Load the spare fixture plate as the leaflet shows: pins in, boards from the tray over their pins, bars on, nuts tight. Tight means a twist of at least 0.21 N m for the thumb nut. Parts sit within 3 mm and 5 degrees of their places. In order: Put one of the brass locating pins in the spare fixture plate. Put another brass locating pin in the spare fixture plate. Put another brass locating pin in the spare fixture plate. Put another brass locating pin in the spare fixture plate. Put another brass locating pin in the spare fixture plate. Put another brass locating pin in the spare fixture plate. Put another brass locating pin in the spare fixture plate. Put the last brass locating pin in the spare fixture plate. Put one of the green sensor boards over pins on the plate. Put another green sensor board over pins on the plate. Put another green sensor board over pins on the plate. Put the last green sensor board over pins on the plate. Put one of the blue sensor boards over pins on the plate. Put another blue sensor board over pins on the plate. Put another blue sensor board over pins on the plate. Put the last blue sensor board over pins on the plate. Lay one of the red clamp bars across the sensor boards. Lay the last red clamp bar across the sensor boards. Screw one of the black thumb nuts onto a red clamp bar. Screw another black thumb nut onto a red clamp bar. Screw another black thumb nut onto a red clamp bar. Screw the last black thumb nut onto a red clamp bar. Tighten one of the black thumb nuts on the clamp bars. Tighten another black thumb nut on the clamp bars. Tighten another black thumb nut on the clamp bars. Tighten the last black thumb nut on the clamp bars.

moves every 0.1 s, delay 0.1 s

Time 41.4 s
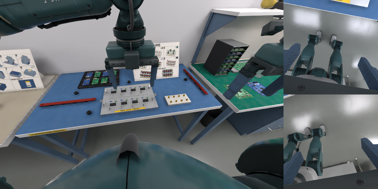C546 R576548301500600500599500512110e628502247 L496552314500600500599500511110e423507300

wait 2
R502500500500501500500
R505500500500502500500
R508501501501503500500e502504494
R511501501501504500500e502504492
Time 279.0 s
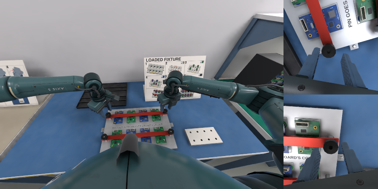C546 R537615336500600500593500538041e605559304 L454614328500600500461500408041e392539290

hold
hold
hold
R500502500 L500502501
R499504500 L500506501
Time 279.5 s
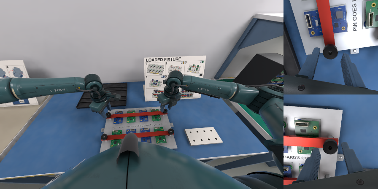C546 R537615336500600500593500538041e605559304 L454616329500600500471501404041e392540290

R499509500 L500510500
R500512500 L500512500
R500509500 L500510500
R500505500500500500460 L500505500500500500460
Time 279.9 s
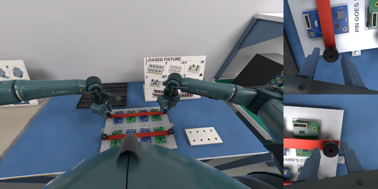C546 R537619336500600500593500538041e605560304 L454619329500600500471500404041e393542290

hold
hold
hold
hold
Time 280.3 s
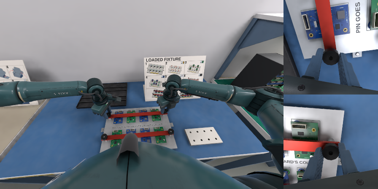C546 R537620336500600500593500538029e605561304 L454621329500600500471500404029e393543290

hold
R500500500500504500500 L500500500500504500500
R500500500500524500500 L501500500500523500500e502496502
R500500500501544500500 L501500500500543500500
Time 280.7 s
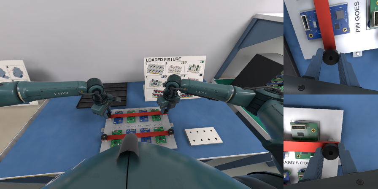C546 R537620336500600500595500531029e605561304 L454621329500600500464500407029e393543290

R500500500501553501500 L501500500500552500500
R500500500501555501500 L500500500500554499500
R500500500500555500500 L500500499500553499500e500497500
R500500500500556501500 L500500499500553500500
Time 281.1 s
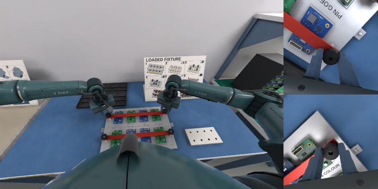C546 R537620336500600500588500453029e605564303 L454621329501600500409501458029e393542291

R500500500501556501500 L500500499500554499500
R500500500501555500500 L500500499500554499500
R500500501501555500500 L500500499500554500500e502495502
R499500501501555500500 L500500499500553500500
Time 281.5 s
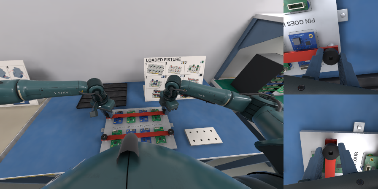C546 R537621336500600500534500406029e604567302 L454621329500600500404500528029e393541291

R499500501501555500500 L500500499499553499500
R499500501501556500500 L500500499499554499500
R499500501501556500500 L500500499500554500500
R499500501502555500500 L500500499499553500500e501496502
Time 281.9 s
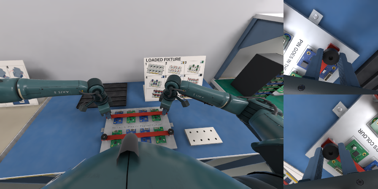C546 R537621336500600499443499418029e603571301 L454621329500600500464500593029e394540291

R499500501502555499500 L500500500499553500500
R499500501501555499500 L500500500499553500500
R499500501501555500500 L500500500499554500500
R499500501501555500500 L500500500499553500500e501497502
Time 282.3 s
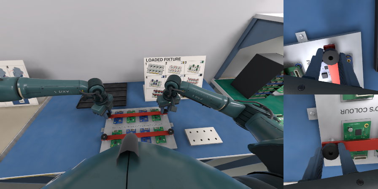C546 R537620336500600499403500477029e601575299 L454621329500600500533500594029e394539292

R499500501501555500500 L500500500499553500500
R499500501501555500500e497507498 L500500500500554500500
R499500501500555500500e500502501 L500500500500554500500
R499500501500555500500e500499502 L500500500500553500500e501496501
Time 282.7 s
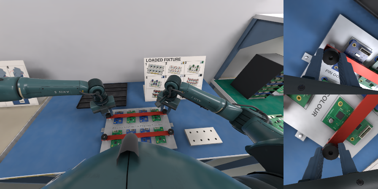C546 R537621336500600499424501565029e600579298 L454621329499600500595500531029e395538292

R499500501501556500500e500500500 L500500500500554500500
R499500501501556500500 L500500500499554500500
R499500501501555500500 L500500500500554500500
R499500501501551500500e496508496 L500500500500550500500
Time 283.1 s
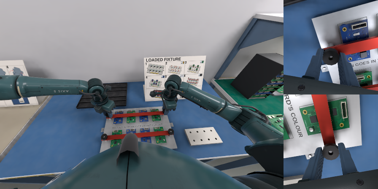C546 R537621336500600499498501600029e599580297 L454621329499600500588501452028e395537292

R499500500501532500500 L500500500500531500500
R499500500501511500500 L501500500500511500500
hold
hold
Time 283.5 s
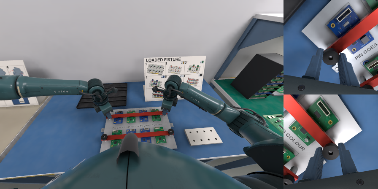C546 R537621336500600499536501593029e598582296 L454621329499600501564501423028e395537292

R499500500500500500514 L500500500500500500514
R499500500500500500507 L500500500500500500508
hold
hold
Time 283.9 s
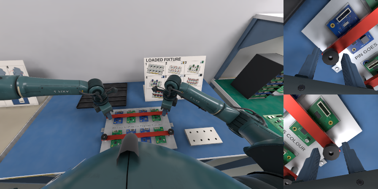C546 R537621336500600499537501593038e598582296 L454621329499600501563501423037e395537292

R500500500501496500500 L500500500500496500500
R500500500500476500500 L500500500500477500500
R501500500500456500500 L500500500500456500500e500500500
R501500501500447500500 L500501501500447500500
